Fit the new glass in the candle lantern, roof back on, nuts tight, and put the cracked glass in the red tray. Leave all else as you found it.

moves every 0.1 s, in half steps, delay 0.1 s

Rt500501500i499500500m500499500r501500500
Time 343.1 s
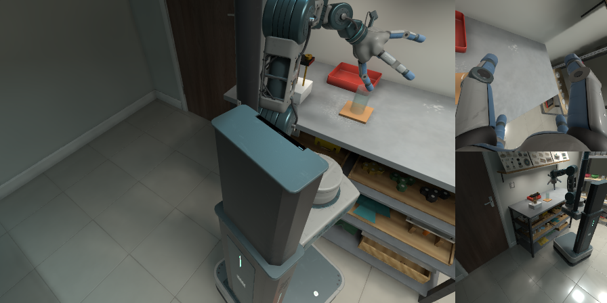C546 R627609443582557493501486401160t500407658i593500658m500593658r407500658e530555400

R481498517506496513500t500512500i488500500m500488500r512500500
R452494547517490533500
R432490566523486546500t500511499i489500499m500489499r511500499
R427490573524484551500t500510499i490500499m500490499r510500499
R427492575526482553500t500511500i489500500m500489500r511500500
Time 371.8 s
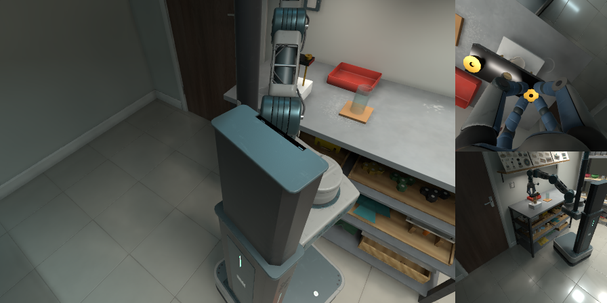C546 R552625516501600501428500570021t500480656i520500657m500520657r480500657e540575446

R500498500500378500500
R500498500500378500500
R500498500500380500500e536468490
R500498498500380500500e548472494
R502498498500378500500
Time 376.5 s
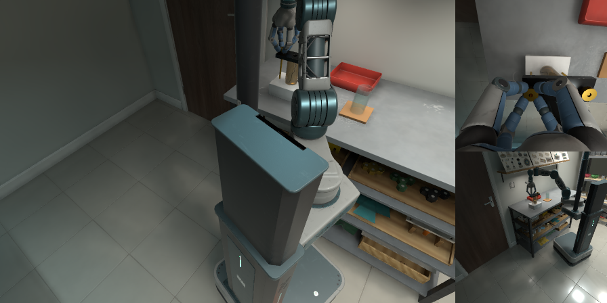C546 R552624515500600500519500402021t500479657i520500656m500519656r480500657e557567444

R500498498500500500500
hold
hold
hold
R500486498500534500500
R500472498500566500500e494500497
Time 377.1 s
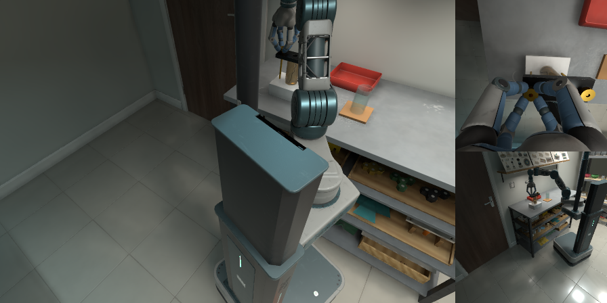C546 R552623515500600500517500402021t500479657i520500656m500519656r480500657e557567444

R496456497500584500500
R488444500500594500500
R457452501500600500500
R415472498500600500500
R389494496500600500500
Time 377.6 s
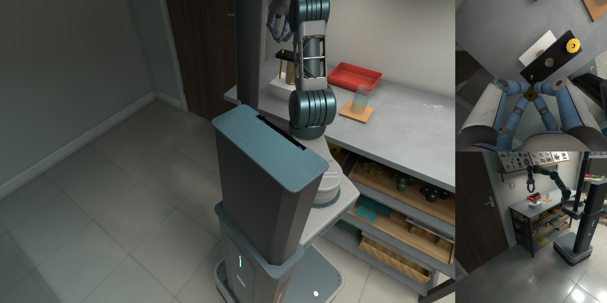C546 R546612515500600501439500420021t500479657i520500656m500519656r480500657e553568445

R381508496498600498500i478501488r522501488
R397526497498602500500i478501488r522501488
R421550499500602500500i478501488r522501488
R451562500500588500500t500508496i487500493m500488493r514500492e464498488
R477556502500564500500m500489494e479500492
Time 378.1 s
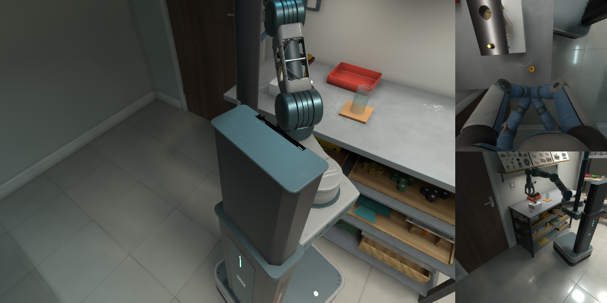C546 R520619514501600500400501499002t500489652i510500652m500510652r490500652e537570446

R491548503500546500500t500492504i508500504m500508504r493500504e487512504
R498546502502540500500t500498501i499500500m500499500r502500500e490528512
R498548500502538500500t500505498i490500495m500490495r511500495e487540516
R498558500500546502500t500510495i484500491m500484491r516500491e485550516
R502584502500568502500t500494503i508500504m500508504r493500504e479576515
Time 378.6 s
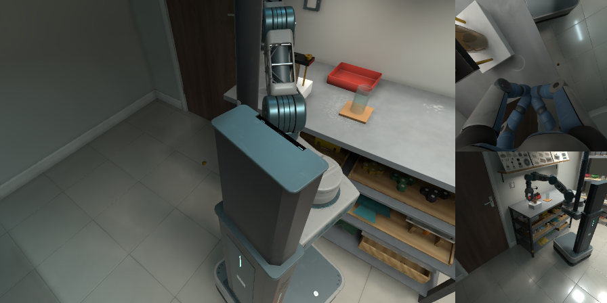C546 R517632515501600500408501540005t500488654i510500653m500511653r491500653e532576448

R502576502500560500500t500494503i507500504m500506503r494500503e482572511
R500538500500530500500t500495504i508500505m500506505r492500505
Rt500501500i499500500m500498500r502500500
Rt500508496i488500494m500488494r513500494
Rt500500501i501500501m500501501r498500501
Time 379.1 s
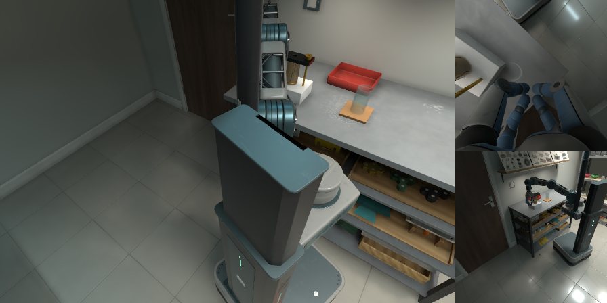C546 R518644515500600500426500567013t500483657i515500656m500516656r486500656e529588450

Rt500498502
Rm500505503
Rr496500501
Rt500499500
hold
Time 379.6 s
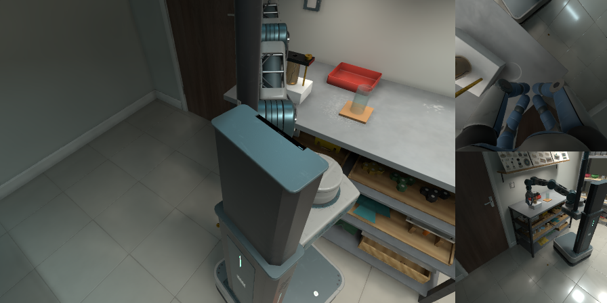C546 R518644515500600500426500567015t500483658i517500657m500517657r483500658e529588450

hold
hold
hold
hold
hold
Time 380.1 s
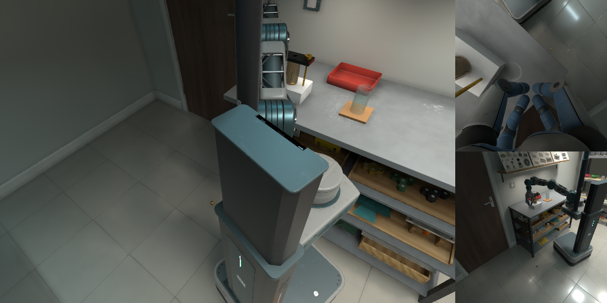C546 R518644515500600500426500567015t500482657i517500657m500517657r482500657e529588450

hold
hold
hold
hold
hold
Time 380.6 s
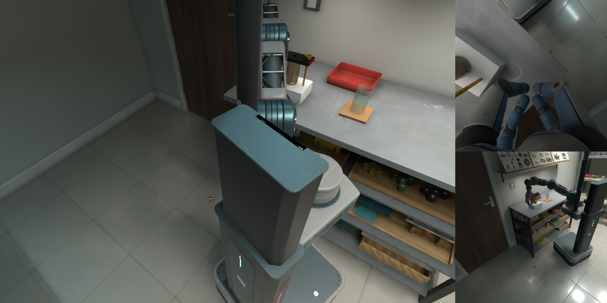C546 R518644515500600500425500567015t500482657i517500657m500517657r482500657e529588450

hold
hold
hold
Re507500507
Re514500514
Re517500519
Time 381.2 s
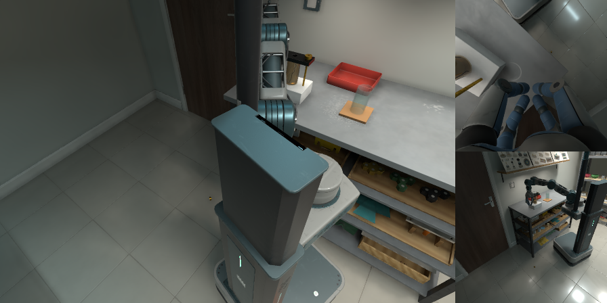C546 R517644515500600500425500567015t500482657i517500657m500517657r482500657e529588451

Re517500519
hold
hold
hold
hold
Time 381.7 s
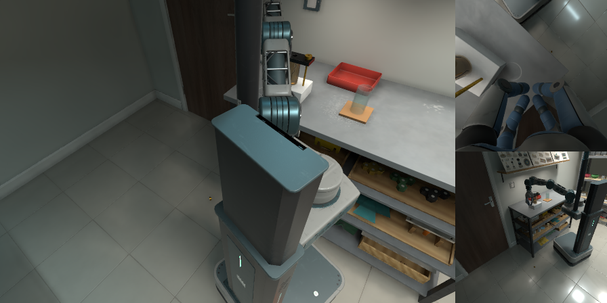C546 R518644515501600500426500567015t500482657i517500657m500517657r482500657e532588454

hold
B500500502
B500500508
B500500519
B500500532
R496500499 B500500543
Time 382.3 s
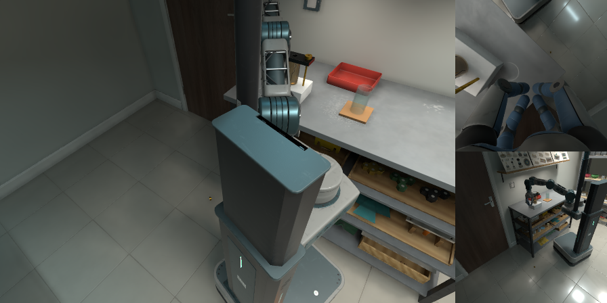C546 R514644515500600500424500565015t500482657i517500657m500517657r482500657e530588454

B500500552
B500500560
B500500567
R498498498 B500500572
B500500575
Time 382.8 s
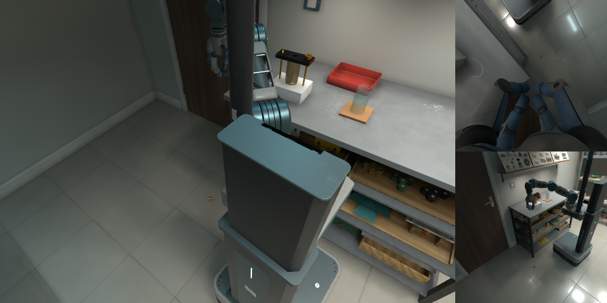C546 R481644505500600500412500548015t500482657i517500657m500517657r482500657e509588449

B500500577
B500500578
B500500577
B500500573
B500500568
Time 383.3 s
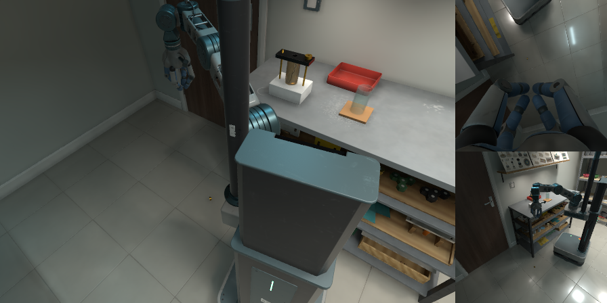C546 R440644480500600500402500521015t500482657i517500657m500517657r482500657e484588435

B500500561
B500500553
R502500502 B500500544
B500500534
B500500523
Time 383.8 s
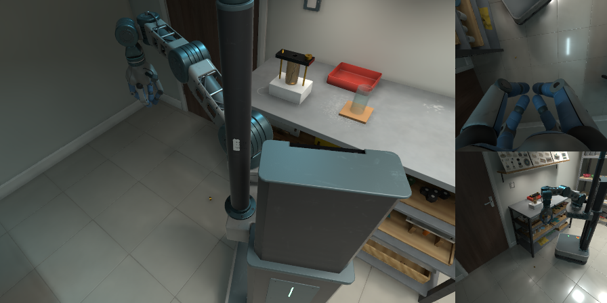C546 R415644455500600500400500498015t500482657i517500657m500517657r482500657e467588419

R502500502 B500500511
R504500503 B501500508
B504500518
B507500536
R497500495 B510501551
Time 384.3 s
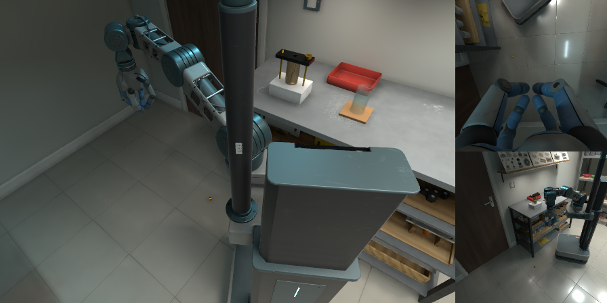C546 R409644448500600500400500492016t500482657i517500657m500517657r482500657e464588415

B512501561
B513501564
B513501560
B511501552
B508500539
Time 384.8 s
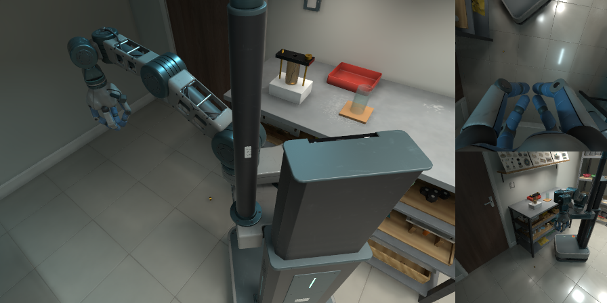C546 R392644421500600500405500470016t500482657i517500657m500517657r482500657e452588402

B505500522
R502498502
R501500504
R502500502
hold
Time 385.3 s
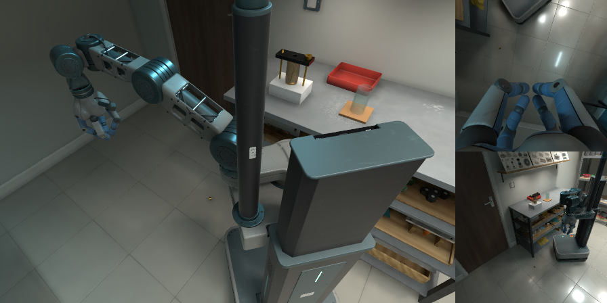C546 R388644412500600500407500463016t500482657i517500657m500517657r482500657e449588398

hold
hold
hold
hold
R500504500
R500512500e500512500
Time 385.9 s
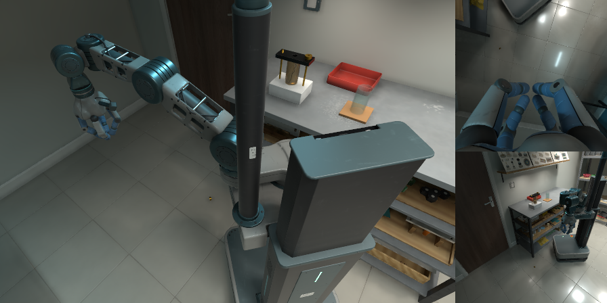C546 R388644412500600500407500463016t500482657i517500657m500517657r482500657e449588398

R500520500e500520500
R500526500e502526500
R502530500e500532500
R502538500e500538500
R500542500e500544500
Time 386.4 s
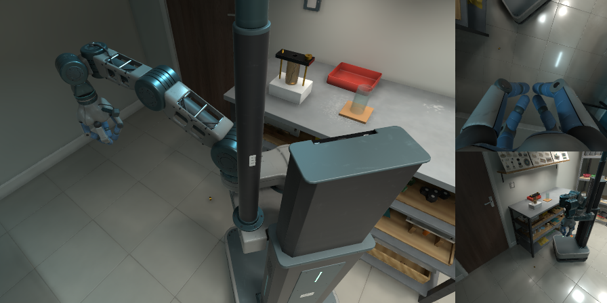C546 R388650412500600500407500463016t500482657i517500657m500517657r482500657e449593398

R500550500e498550500
R500550500e498550500
R500546500e500546500
R500546500e500548500
R502544500e500544500
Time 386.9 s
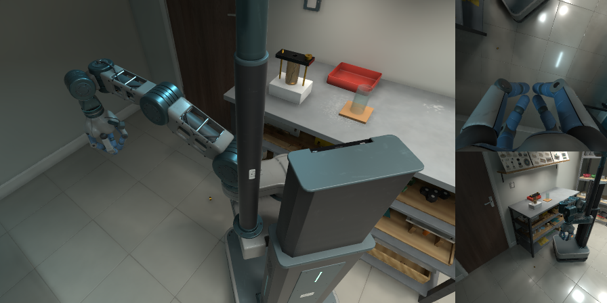C546 R387663412500600500407500463016t500482657i517500657m500517657r482500657e449606398

R502540500e500540500
R500538500e500540500
R500542500e500542500
R500544500e500544500
R502542500e500542500
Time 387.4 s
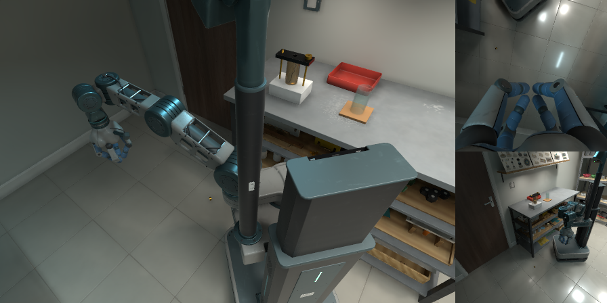C546 R388675412500600500407500463016t500482657i517500657m500517657r482500657e449617398

R502536500e500536500
R500532500e500532500
R500534500e500534500
R500538500e500538500
R500540500e500540500
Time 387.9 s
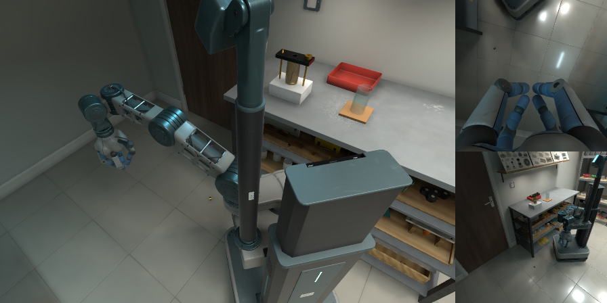C546 R388684412500600500407500463016t500482657i517500657m500517657r482500657e449627398

R500540500e500540500
R500540500e500540500
R502540500e500540500
R502536500e500538500
R500534500e500534500
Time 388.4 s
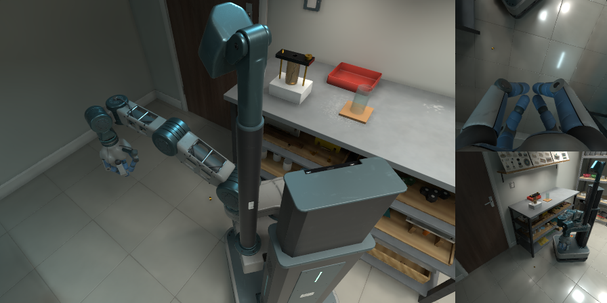C546 R388695412500600500407500463016t500482657i517500657m500517657r482500657e449638398

R500536500e500536500
R500536500e502536500
R500540500e502540500
R500544500e500544500
R500548500e500548500
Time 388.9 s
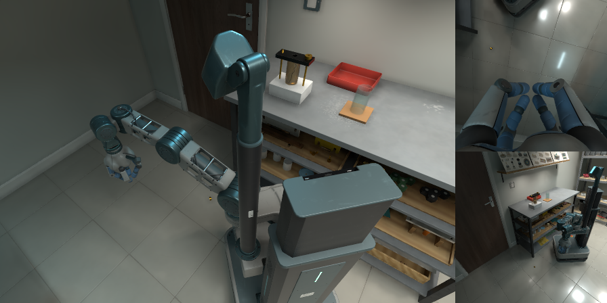C546 R388705412500600500407500463016t500482657i517500657m500517657r482500657e449648398

R502546500e500546500
R502542500e500542500
R500538500e500538500
R500538500e500540500
R500542500e500542500
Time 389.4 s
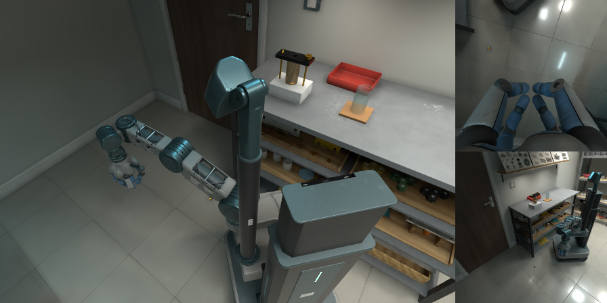C546 R388716412500600500407500463016t500482657i517500657m500517657r482500657e449659398

R500540502e500542500
R500540500e500540500
R500540500e500542500
R500542500e500542500
R500540500e500540500
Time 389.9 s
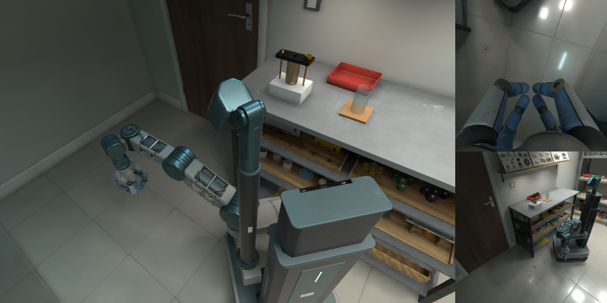C546 R388727412500600500407500463016t500482657i517500657m500517657r482500657e449670398

R502540500e500540500
R502536500e500538500
R500534500e500534500
R500534500e500534500
R500534500e500534500
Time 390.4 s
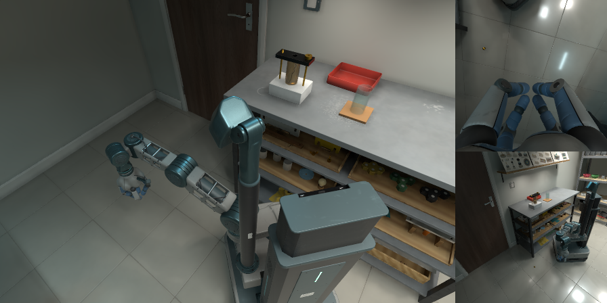C546 R388737412500600500407500463016t500482657i517500657m500517657r482500657e449680398

R500528500e502530500
R500522500e504524501
R500516500
R500508498
hold
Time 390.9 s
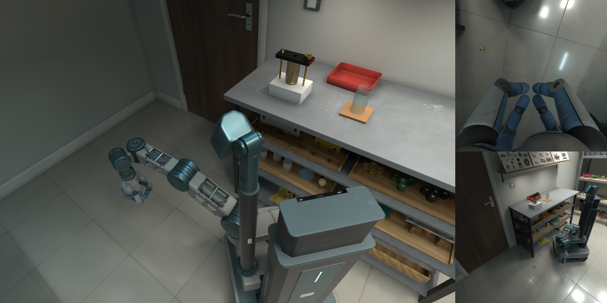C546 R388743412500600500407500463016t500482657i517500657m500517657r482500657e449687398

hold
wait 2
R500506500e500508502
R500518500e500520502
R500534500e500534500
R502544500e500544500
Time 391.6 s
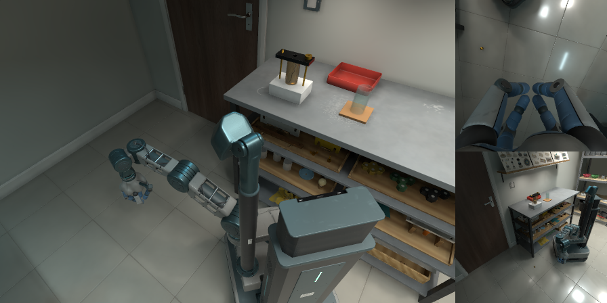C546 R388745412500600500407500463016t500482657i517500657m500517657r482500657e449689398

R502554502e498554500
R500548500e498548500
R498542500e500542500
R500542502e500542500
R502540500e500540500
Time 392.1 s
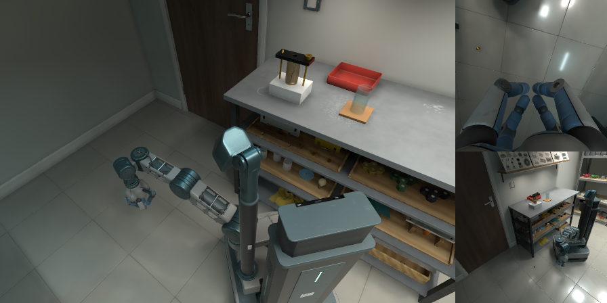C546 R388758412500600500407500463016t500482657i517500657m500517657r482500657e449702398

R500536500e500536500
R500538500e500540500
R500540500e500540500
R502540500e500540500
R502536500e500536500
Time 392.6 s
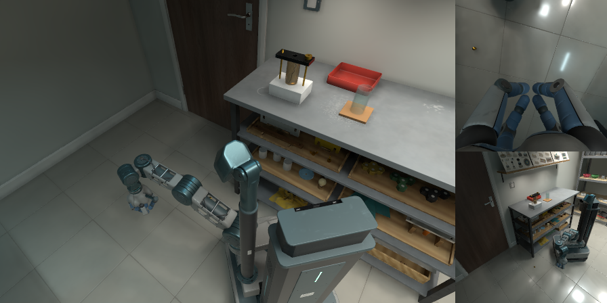C546 R388768412500600500407500463016t500482657i517500657m500517657r482500657e449712398

R500532500e500534500
R498532500e500532500
R500528500e502528500
R502516500e504516501
R500502500
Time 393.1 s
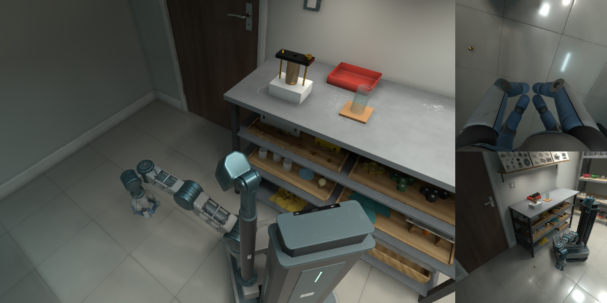C546 R388777412500600500407500463016t500482657i517500657m500517657r482500657e449721398

hold
hold
hold
hold
hold
Re496498510
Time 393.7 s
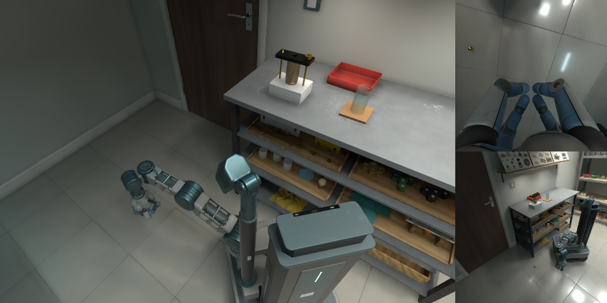C546 R388777412500600500407500463016t500482657i517500657m500517657r482500657e449721398

Re490502525
Re489500529
Re491500527
Re493500527
Re493502529
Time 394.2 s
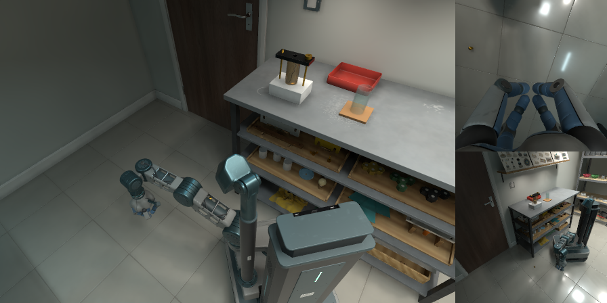C546 R388777412500600501407500463016t500482657i517500657m500517657r482500657e447721403

Re495498528
Re499500528
Re504500527
Re506500525
Re509500522
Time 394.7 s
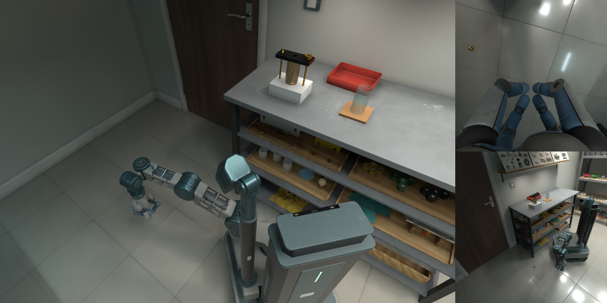C546 R388777412500600501407500463016t500482657i517500657m500517657r482500657e446721410

Re511500520
Re513500518
Re515500517
hold
Re516502511
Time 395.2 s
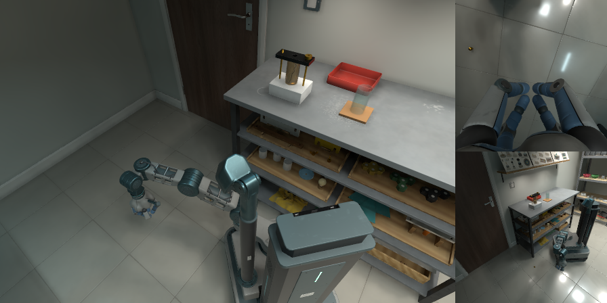C546 R388778412500600501407501463016t500482657i517500657m500517657r482500657e449721415

hold
Re521502510
hold
Re522500504
hold
